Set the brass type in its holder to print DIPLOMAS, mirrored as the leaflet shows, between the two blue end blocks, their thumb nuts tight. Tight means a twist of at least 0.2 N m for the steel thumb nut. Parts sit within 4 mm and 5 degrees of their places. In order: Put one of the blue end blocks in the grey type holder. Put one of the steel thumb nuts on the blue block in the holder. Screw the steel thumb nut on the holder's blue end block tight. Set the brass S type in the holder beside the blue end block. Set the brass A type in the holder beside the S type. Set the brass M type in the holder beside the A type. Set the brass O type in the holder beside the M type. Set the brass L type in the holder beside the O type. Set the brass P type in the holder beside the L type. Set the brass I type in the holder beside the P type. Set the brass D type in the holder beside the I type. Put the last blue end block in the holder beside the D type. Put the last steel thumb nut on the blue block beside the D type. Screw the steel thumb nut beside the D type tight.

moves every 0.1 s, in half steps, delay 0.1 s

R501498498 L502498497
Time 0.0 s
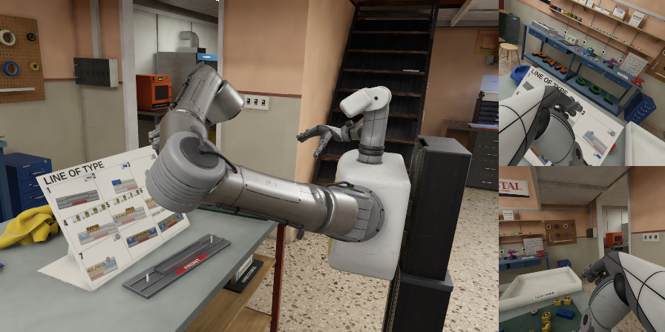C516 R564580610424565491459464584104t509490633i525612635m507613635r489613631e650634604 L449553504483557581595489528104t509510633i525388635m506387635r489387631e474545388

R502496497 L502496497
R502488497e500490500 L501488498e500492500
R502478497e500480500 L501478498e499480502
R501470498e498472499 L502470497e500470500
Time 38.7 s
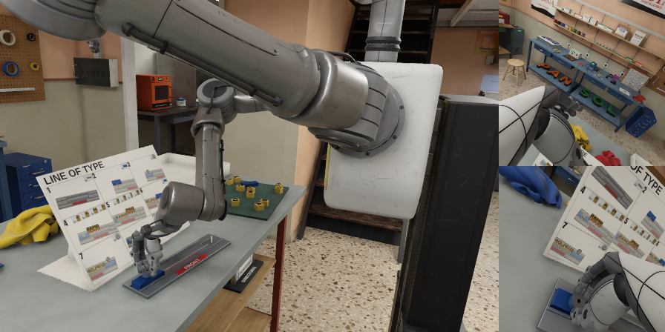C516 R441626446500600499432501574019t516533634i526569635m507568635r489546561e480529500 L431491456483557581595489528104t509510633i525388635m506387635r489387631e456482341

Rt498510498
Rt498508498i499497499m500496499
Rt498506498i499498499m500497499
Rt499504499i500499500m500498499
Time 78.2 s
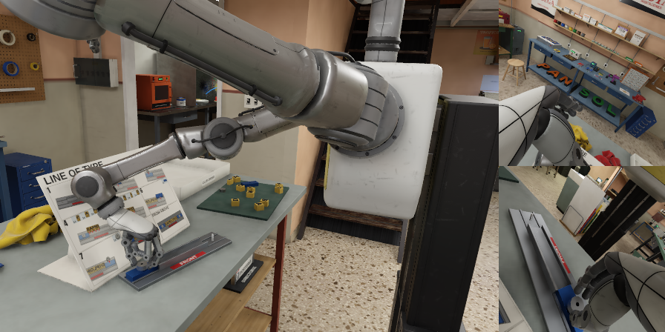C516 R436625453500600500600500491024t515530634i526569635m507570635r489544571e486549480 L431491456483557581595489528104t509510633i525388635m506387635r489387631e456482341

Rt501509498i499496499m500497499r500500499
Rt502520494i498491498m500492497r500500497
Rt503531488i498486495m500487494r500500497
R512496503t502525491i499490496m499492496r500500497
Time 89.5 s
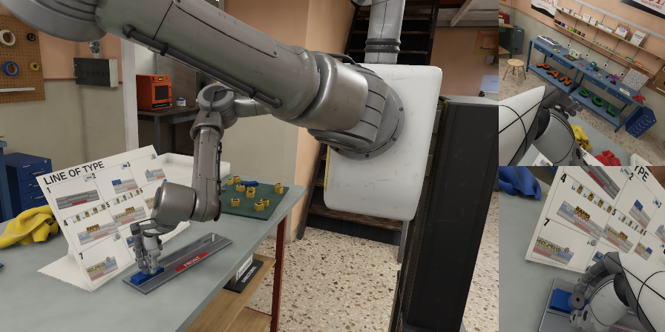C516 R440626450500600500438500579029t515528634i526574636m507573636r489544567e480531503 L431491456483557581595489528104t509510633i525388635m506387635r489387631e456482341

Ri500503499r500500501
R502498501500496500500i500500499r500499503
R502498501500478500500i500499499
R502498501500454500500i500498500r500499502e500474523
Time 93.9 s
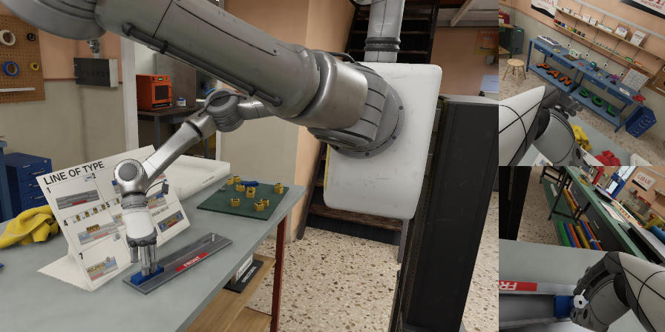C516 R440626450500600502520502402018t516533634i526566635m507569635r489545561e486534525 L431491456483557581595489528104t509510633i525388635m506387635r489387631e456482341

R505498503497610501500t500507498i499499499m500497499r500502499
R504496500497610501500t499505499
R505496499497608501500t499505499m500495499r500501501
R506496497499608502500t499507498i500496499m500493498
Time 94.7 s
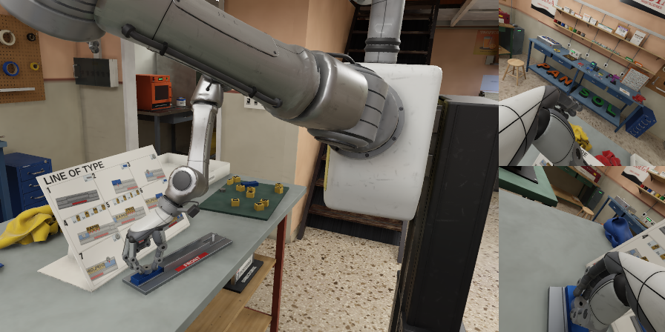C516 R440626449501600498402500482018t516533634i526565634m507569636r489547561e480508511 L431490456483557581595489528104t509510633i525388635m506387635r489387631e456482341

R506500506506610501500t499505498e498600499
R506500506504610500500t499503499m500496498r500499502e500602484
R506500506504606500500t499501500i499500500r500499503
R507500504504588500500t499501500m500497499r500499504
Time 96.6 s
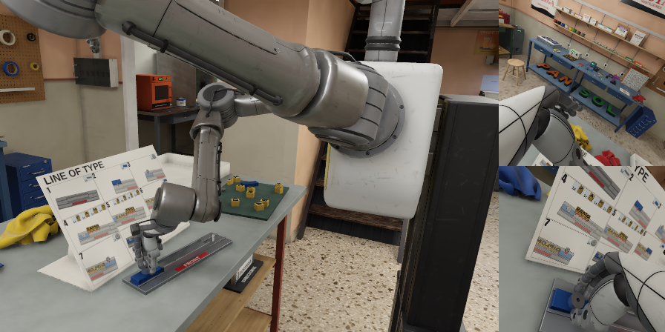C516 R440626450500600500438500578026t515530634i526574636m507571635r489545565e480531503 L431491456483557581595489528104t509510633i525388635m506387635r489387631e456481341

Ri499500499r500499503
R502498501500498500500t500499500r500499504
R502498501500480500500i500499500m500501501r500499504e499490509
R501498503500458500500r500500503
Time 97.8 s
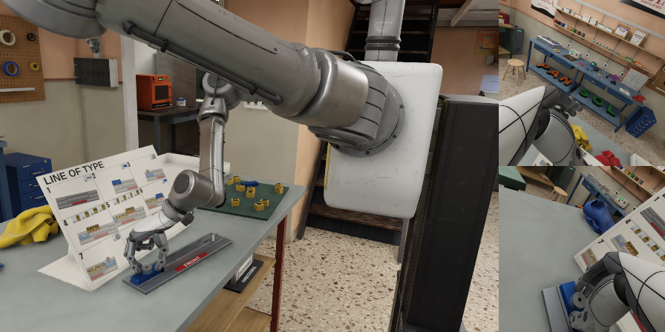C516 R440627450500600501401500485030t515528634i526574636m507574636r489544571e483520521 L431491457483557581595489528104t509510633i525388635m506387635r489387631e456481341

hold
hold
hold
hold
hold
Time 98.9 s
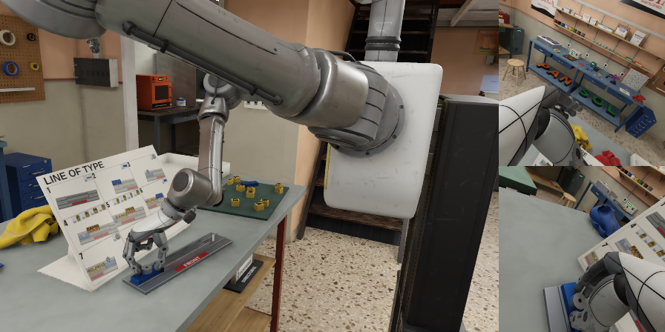C516 R440627450500600501402500483029t515528634i526574636m507574636r489544571e483519521 L431491456483557581595489528104t509510633i525388635m506387635r489387631e456481341

R503472499
R503466499e498470499
R502470501e499472497 Le499502502
R503480502e500482500
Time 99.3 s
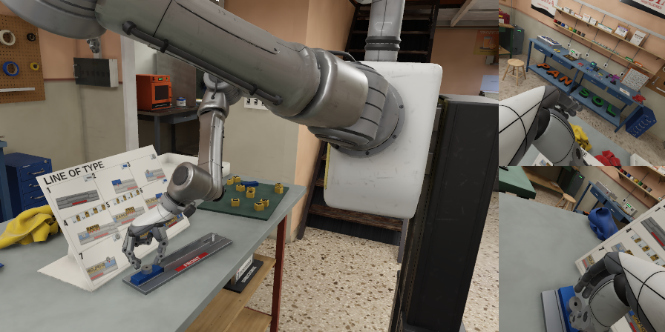C516 R440621450500600500402500483029t515528634i526574636m507574636r489544571e483514521 L431490456483557581595489528104t509510633i525388635m506387635r489387631e456481341

R503490502e500492500
hold
hold
hold
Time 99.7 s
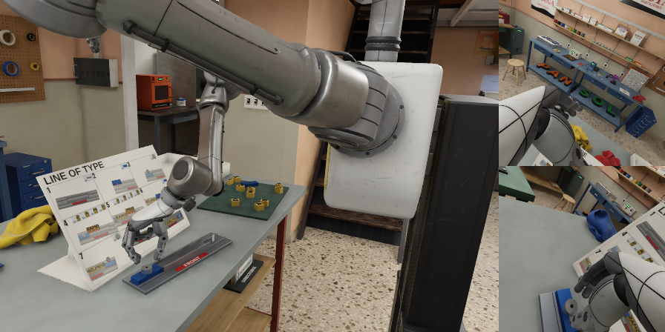C516 R440620450500600501401500483030t515528634i526574636m507574636r489544571e483513521 L431491456483557581595489528104t509510633i525388635m506387635r489387631e456481341

Rt500498500i500502500m500502500
R502496501
hold
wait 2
R502504501497500501500
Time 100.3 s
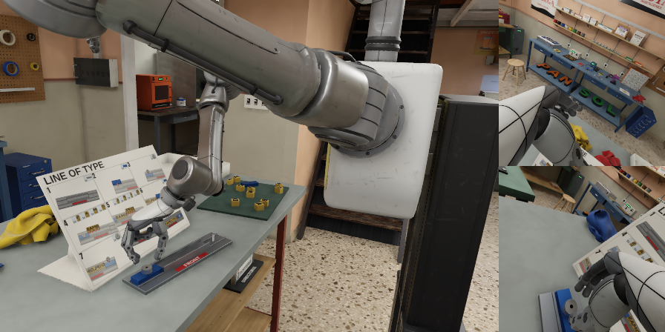C516 R440619450500600501402500483033t515526634i526575636m507576636r489544571e483513521 L431491456483557581595489528104t509510633i525388635m506387635r489387631e456481341

R502508501
R501514503
R502520501
R503524502
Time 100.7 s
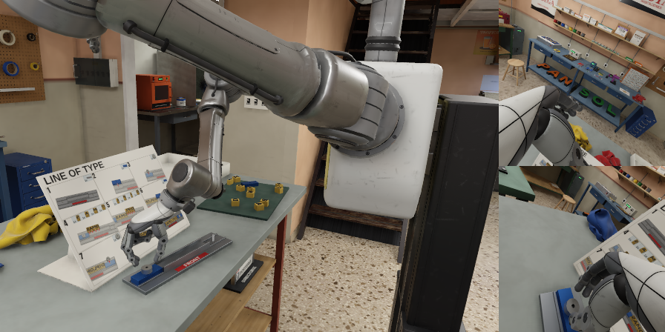C516 R439623450500600499402500483033t515526634i526575636m507576636r489544571e483516522 L431491457483557581595489528104t509510633i525388635m506387635r489387631e456481341

R503522502
R503518502
R503512499
R503504499e499502495
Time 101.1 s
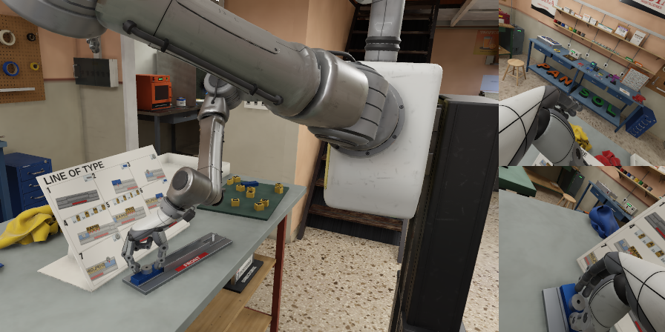C516 R439627450500600499401500483033t515526634i526575636m507576636r489544571e483520522 L431491456483557581595489528104t509510633i525388635m506387635r489387631e456481341

hold
hold
Rt500502500i500498500m500497500
Rt501505500i500494500m500494500
Rt501508500i500491500m500491500
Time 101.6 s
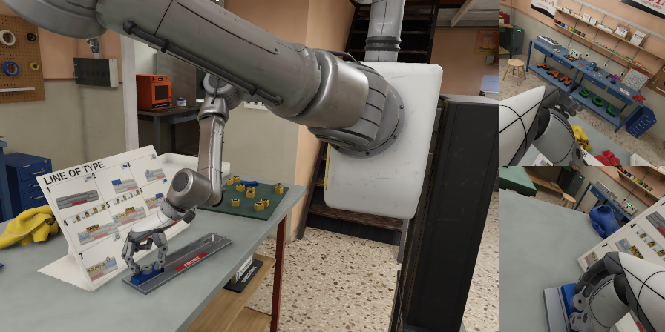C516 R439627450500600499402500483031t515527634i526575636m507574636r489544571e483520522 L431491456483557581595489528104t509510633i525388635m506387635r489387631e456481341

Rt502510501i500492500
Rt500501500i500494500m500499499
Rt500505498i499496499m499494498
Rt502519493i498490496m499488495r500500498
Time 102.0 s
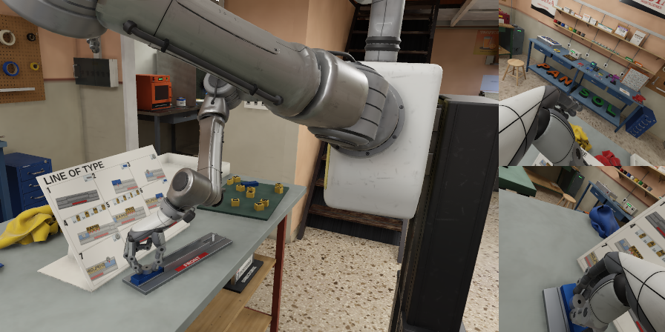C516 R439627450500600499401500483021t515531635i526567636m507569636r489544571e483520522 L431491456483557581595489528104t509510633i525388635m506387635r489387631e456481341

Rt503525491i497488495m499486495r500500497
R503498502500502500500t502524492r500500497
R503498502500512500500t502525491i498488496r500500497
R503498502500522500500t502524492r500500497
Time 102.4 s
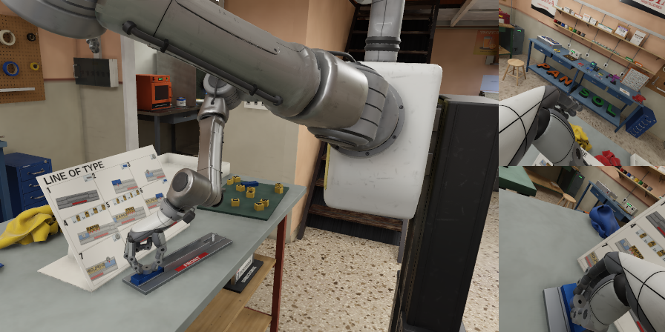C516 R439627450500600499401500484018t516533634i525566635m507567636r489544568e483520521 L431491456483557581595489528104t509510633i525388635m506387635r489387631e456481341

R503498502500536500500t502524492r500500497
R503498502500546500500t502524492r500501497e491510467
R504498500503552499500t502526490i497487495m500487494r500501497
R504498500503552499500t502526490r500501497
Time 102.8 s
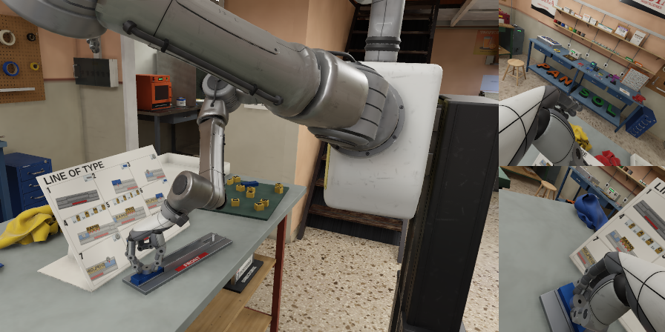C516 R439627450500600499401500512017t516533634i526566635m507567636r489544564e481522515 L431491456483557581595489528104t509510633i525388635m506387635r489387631e456481341

R503498502500552500500t502529489i497485495m499485494r500501497e493518464
R503498502500552500500t503532487i497483494m499483493
R503498502502552501500t502530488i497484494m499484493r500501499
R504498500502550501500t501524491i498488496m499488495r500501499
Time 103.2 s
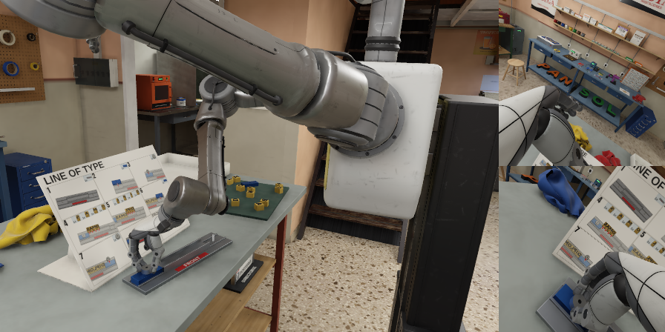C516 R439627450500600499412500548017t516533634i526566635m507567636r489545561e480527509 L431491456483557581595489528104t509510633i525388635m506387635r489387631e456481341

R504498500500540500500t502527489i497486495m499486494e496514470
R503498502501528498500t502526490i497487495m499487494
R503498502501516498500t502527490i497486495m500486494
R503498502500506500500t502530488i497484494m500485493
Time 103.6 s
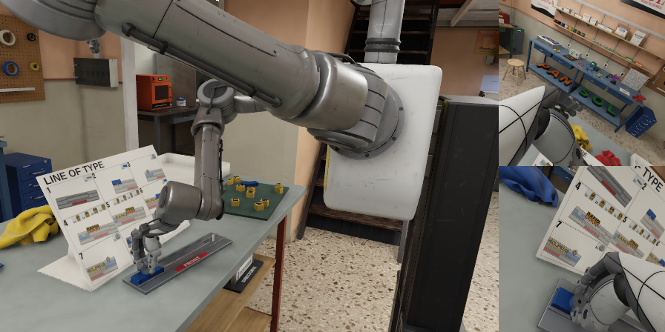C516 R439627450500600500428500570017t516533634i526566635m506567635r489546560e480529504 L431491456483557581595489528104t509510633i525388635m506387635r489387631e456482341

R503498502t503533485i497482493m500483492
Rt503533485
Rt502526490i497487495m499487494
Rt500509498i499496499m499495499
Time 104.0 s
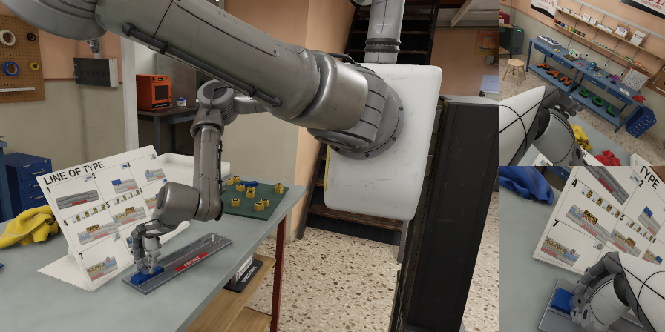C516 R440627450500600500429500571017t516533634i527566635m508567635r489546560e480529504 L431491457483557581595489528104t509510633i525388635m506387635r489387631e456482341

Rt500499500i499500500m499500500
Ri500501500m500501500
hold
Rt500500499i500501500m500501500
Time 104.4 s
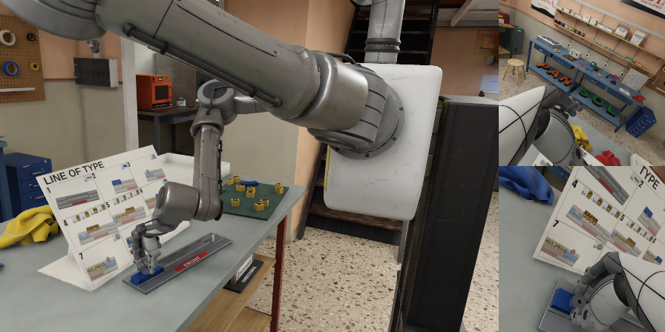C516 R439627450500600500429500570021t515531634i526568636m507569636r489546560e480529504 L431491456483557581595489528104t509510633i525388635m506387635r489387631e456482341

Rt500498500i500503500m500503500
Rt499495500i499506500m500506500r500499503
Ri499506499m500506499r500499506
Rt500498501i499503500m500504500r500499507
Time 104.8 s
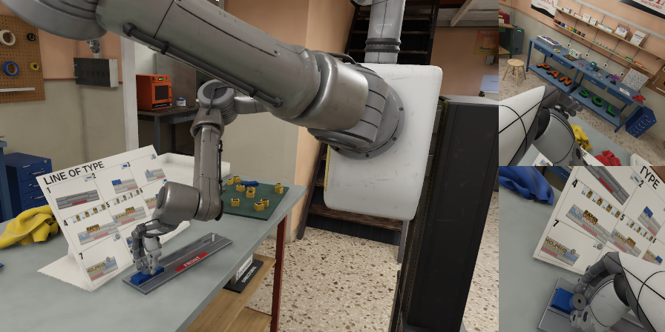C516 R440627450500600500429500570030t515527634i526573635m507574635r489545563e480529504 L431491456483557581595489528104t509510633i525388635m506387635r489387631e456482341

R502498501500498500500m500501500r500499506
R502498501500482500500t500501500i500499500m500499500r500499505
R502496501500464500500r500499504
R503496502499440502500e504478537
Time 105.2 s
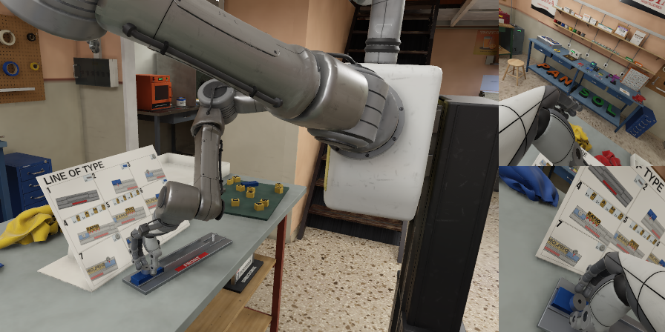C516 R439627450501600500421500561030t515527634i525573635m507574635r489544570e480528506 L431491456483557581595489528104t509510633i525388635m506387635r489387631e456482341

R502496504499424502500
R503498502497414501500e510470559
R503500502498416499500
R503500502498430499500e511482545
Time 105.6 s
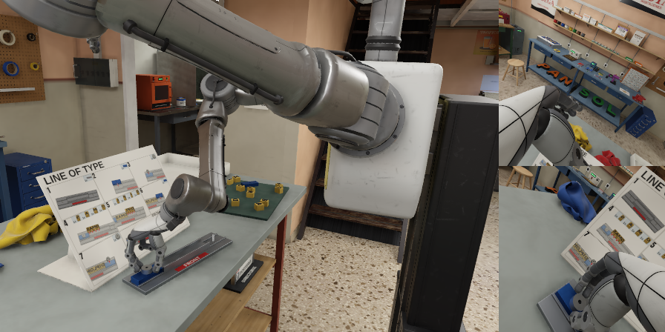C516 R439627450500600501400500507030t515528634i525573635m507574635r489544571e482522517 L431491457483557581595489528104t509510633i525388635m506387635r489387631e456482341

R503498502497448501500
R503498502497472501500
hold
hold
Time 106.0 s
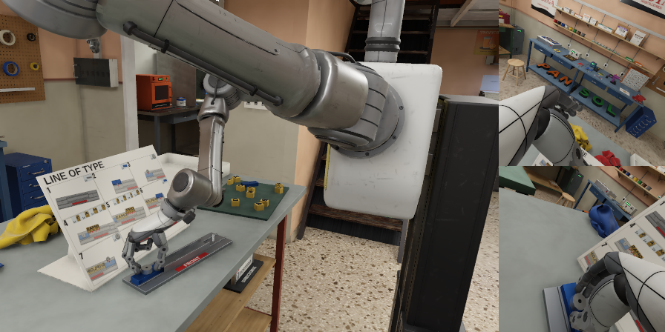C516 R440627450500600500401500483030t515528634i525573635m507574635r489544571e483520521 L431491456483557581595489528104t509510633i525388635m506387635r489387631e456481341

R502498501500500500500t500501500i500499500m500499500
Rt501505500i500496500m500495500
Rt501508500i500492500m500492500
Rt502509500i500491500m500490500
Rt500508498i500497499m500498499r500500499
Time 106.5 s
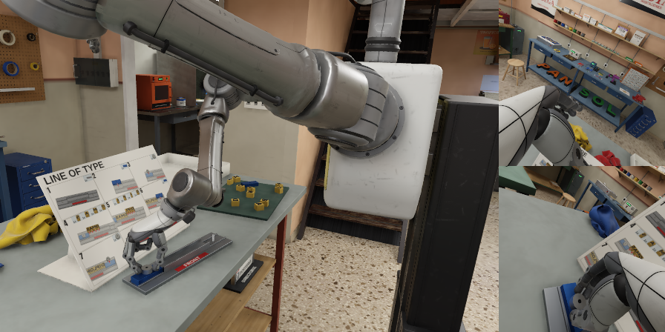C516 R439627450500600500401500483021t515531634i526569636m507569635r489544571e483520521 L431491456483557581595489528104t509510633i525388635m506387635r489387631e456481341

Rt502521492i498493496m499493495r500500497
Rt504533485i497487494m499487492
Rt503532486i498486494r500500497
R502496501500502500500t503532487i498484495m499485494r500500497
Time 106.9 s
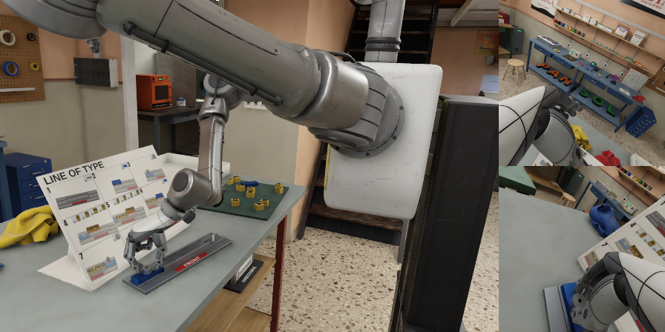C516 R440627450500600500401500483018t516534633i525568634m507568634r489544569e483520521 L431491456483557581595489528104t509510633i525388635m506387635r489387631e456481341

R502496501500510500500t503531487r500500497
R500496500500522500500t503531487r500500497
R502498501500536500500t503532487r500501497e494508478
R502496501500546500500t503532487r500501497
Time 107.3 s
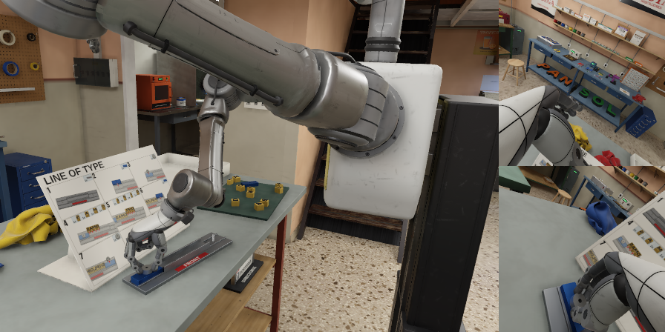C516 R440627450501600500400501494017t516534634i526567635m506568634r489544565e482521519 L431491456483557581595489528104t509510633i525388635m506387635r489387631e456482341

R502496501502552501500t503532487r500501497e492512465
R502498501502552501500t502529488i498487495m500487494
R502498501502552501500t503532486i498485494m500485493r500501498e492516458
R502496501500552500500t502529488i498487495m500487494
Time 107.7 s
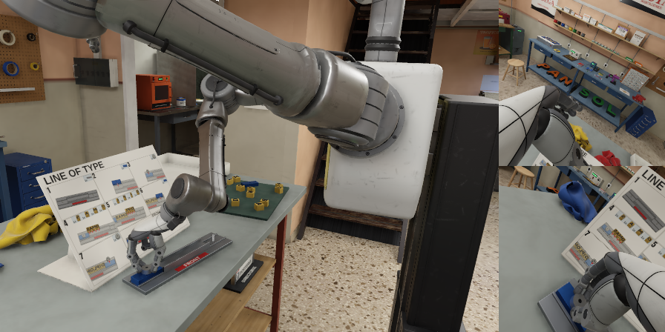C516 R440627450500600499405501530017t516534634i526567635m506568634r489545561e481524512 L431491456483557581595489528104t509510633i525388635m506387635r489387631e456481341

R502496501500552500500t503532487i497485495m500485494r500501499
R502496501502550501500t502532486
R502496501502542501500t502532486e497516466
R502498501502530501500t501525490i498489496m499489495
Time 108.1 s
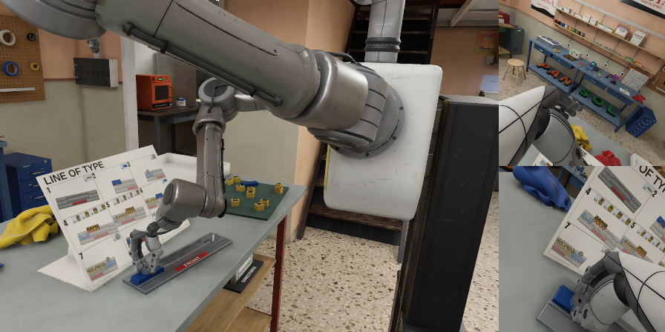C516 R440627450500600499422501563017t516534634i526567635m507568635r489546560e480528506 L431491456483557581595489528104t509510633i525388635m506387635r489387631e456481341

R502498501500516500500t501525490m499488495
R502496501500506500500t501524491m500489495
Rt501522492i498490497m500490496
Rt501522492
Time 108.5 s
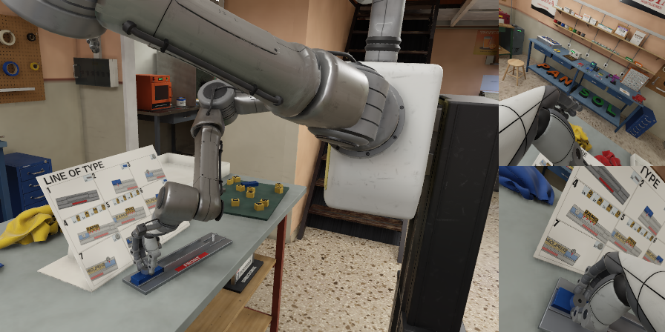C516 R440627450500600500429500570018t516534634i526567635m507568635r489546560e480529504 L431491457483557581595489528104t509510633i525388635m506387635r489387631e456481341

Rt500517495i498493498m500492497
Rt500506498i499497499m500497499
Rt500500499i501500500m500501500
Rt500500499i501501500
Rt500501500i500501500m500501500
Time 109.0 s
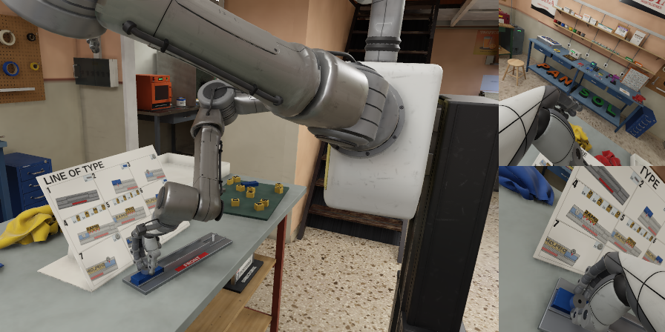C516 R439627450500600500429500570021t515532634i526568635m507569635r489546560e480529504 L431491456483557581595489528104t509510633i525388635m506387635r489387631e456481341

R503498502t500500501i500501500m500501500
Rt500498500i500503500m500503500
Rt499497500i500504500m500504500
Ri500502500m500502500
Rt500498500r500499503
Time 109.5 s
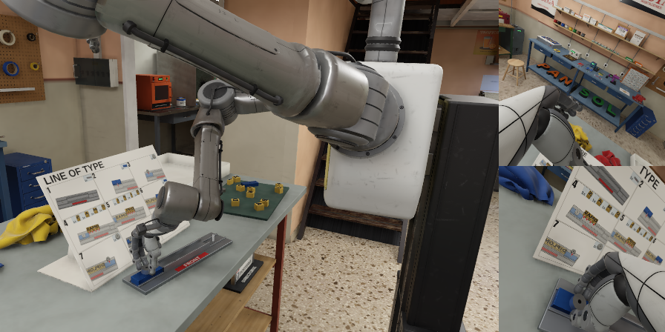C516 R440627450500600500429500570027t515529634i526572635m507573635r489546560e480529504 L431491456483557581595489528104t509510633i525388635m506387635r489387631e456481341

R502498501500498500500i499501500r500499506
R502498501500482500500r500499507
R502496501500464500500m500501500r500499506
R503496502500442500500r500499505e502474533
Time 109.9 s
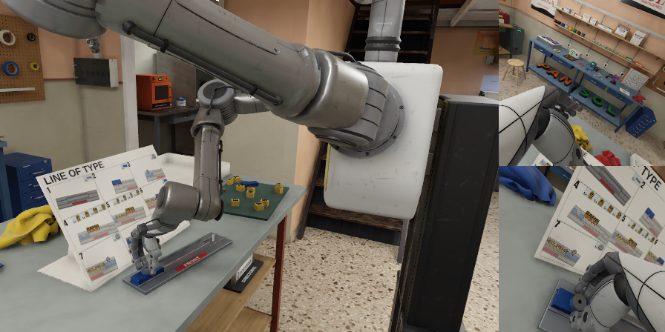C516 R439627450500600500423500564029t515528634i525573635m507573635r489545567e480528506 L431491456483557581595489528104t509510633i525388635m506387635r489387631e456481341

R503496502500424500500r500499503
R503498502497414501500r500499502e509470556
R503500502497414501500
R505500503498430499500
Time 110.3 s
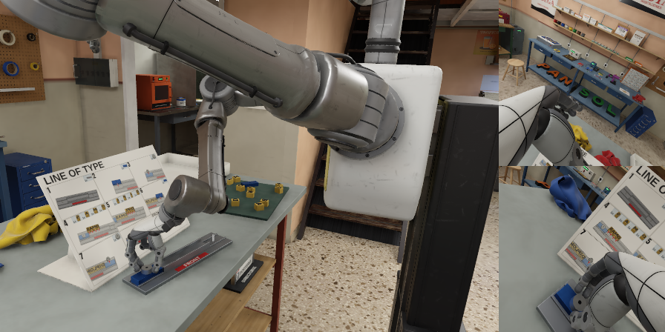C516 R439627450500600500401500515030t515528634i525573635m507574635r489544571e482521516 L431490457483557581595489528104t509510633i525388635m506387635r489387631e456481341

R505500503498450499500
R503498502497472501500e505494519
R502498501
hold
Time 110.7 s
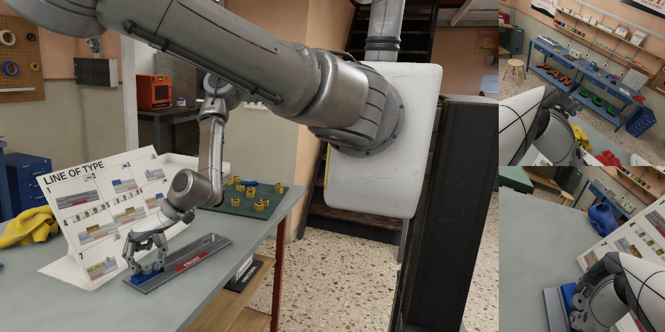C516 R440627450500600500401500483030t515528634i525573635m507574635r489543571e483520521 L431491457483557581595489528104t509510633i525388635m506387635r489387631e456482341

hold
hold
Rt500501500m500498500
Rt501504500i500496500m500495500
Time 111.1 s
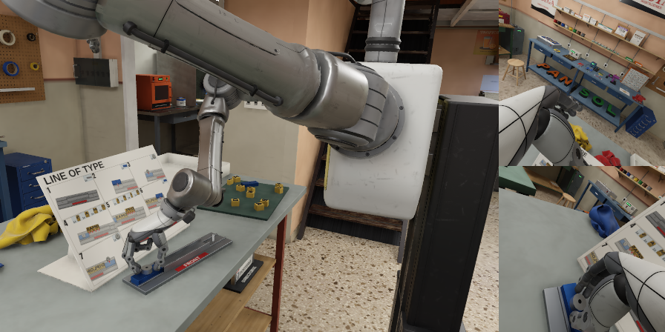C516 R439627450500600500401500483029t515528634i525573635m507574635r489543571e483520521 L431491456483557581595489528104t509510633i525388635m506387635r489387631e456481341

Rt501507500i500492500m500492500
Rt501509500i500490500m500495500
Rt500498500i500496500m500495500
Rt501511496i499496498m500495497r500500499
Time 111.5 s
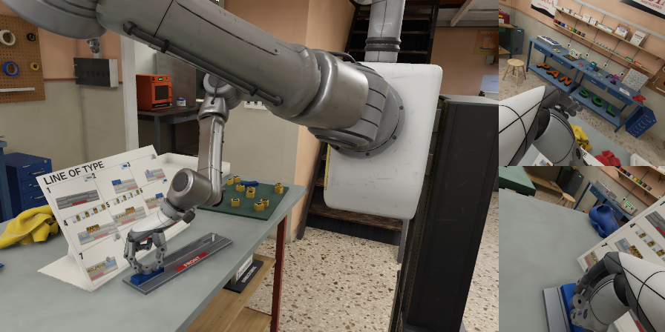C516 R439627450500600500401500483020t515531635i526568636m507568636r489543571e483520521 L431491456483557581595489528104t509510633i525388635m506387635r489387631e456481341

Rt502524491i498490495m499489494r500500497
Rt504535486i498485494m499485492
R504496500500502500500t504533486r500500497
R503496499500510500500t503532487i497484495r500500497
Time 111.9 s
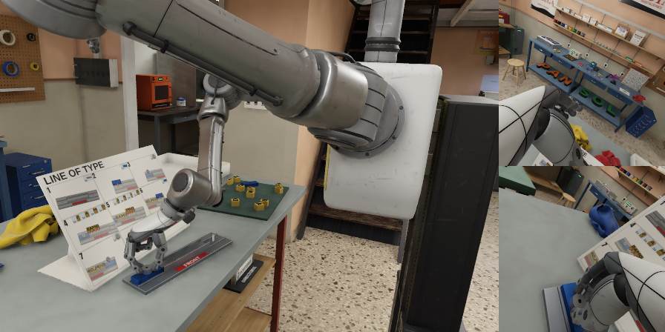C516 R440627450500600500401500484017t516534633i526568635m506567634r489543568e483520521 L431491457483557581595489528104t509510633i525388635m506387635r489387631e456481341

R503496499500522500500t503531487m499485493r500500497
R503496499500536500500t503531487i497484494r500500497
R503496499500546500500t503531487i498483494r500501497
R503496499502550501500t503531487r500501497e492512465
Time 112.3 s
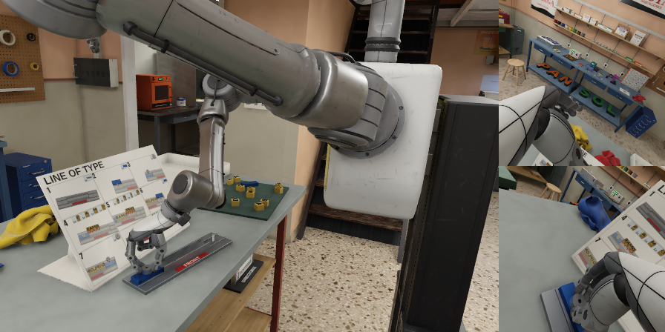C516 R440627450500600499400500507017t516534633i525568635m505566634r489544564e482522518 L431491456483557581595489528104t509510633i525388635m506387635r489387631e456481341

R502496501502552501500t503532487
R503496499502552501500t503532487m501486494r500501498e492514458
R503496499500554500500t503532487
R503496499501554498500t503531487r500501499
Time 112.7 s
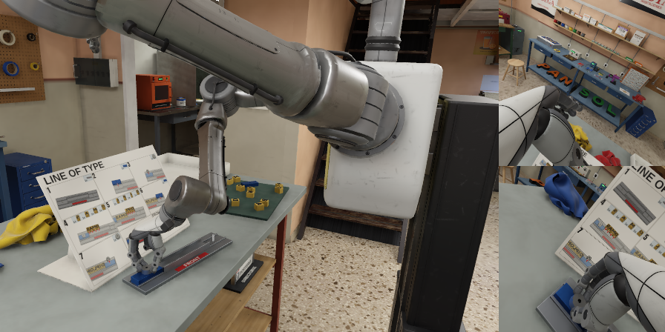C516 R440627450500600499410500543017t516534634i526567635m507566635r489545561e481525511 L431491456483557581595489528104t509510633i525388635m506387635r489387631e456481341

R501496498501552498500t503532486r500502499e496520463
R501498498502542501500t503531487
R503496499502530501500t503532487
R502496501500516500500t503532487
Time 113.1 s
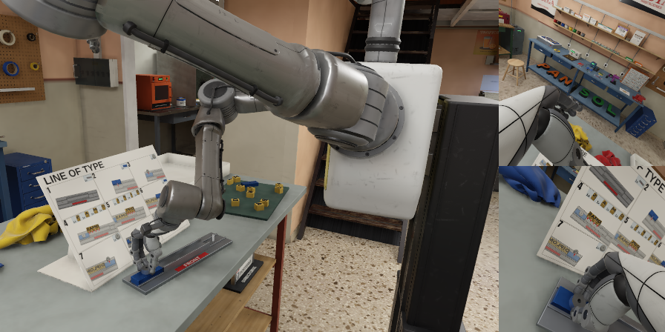C516 R440627450500600500427500568017t516534634i526567635m508567635r489547560e480529505 L431491456483557581595489528104t509510633i525388635m506387635r489387631e456481341

R502496501500506500500t503531487
Rt503531487
Rt502528488i497485494m499487494
Rt501519494i498490497m499491497
Rt500507498i499497499m500497499
Rt500500499i500501500m500501500
R502498501t500500499
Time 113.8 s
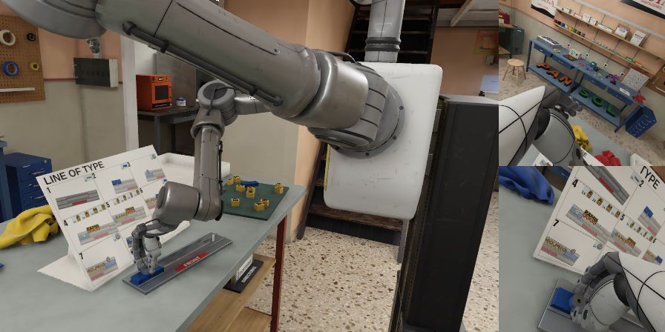C516 R440627450500600500429500570019t516533634i526568635m507567635r489547560e480529505 L431491456483557581595489528104t509510633i525388635m506387635r489387631e456481341

Rt500500499
Rt500501500i500501500m500501500
Rt500498500i500503500m500503500
Rt499496501i500505500m500506500r500498503
Rt499496501r500497507
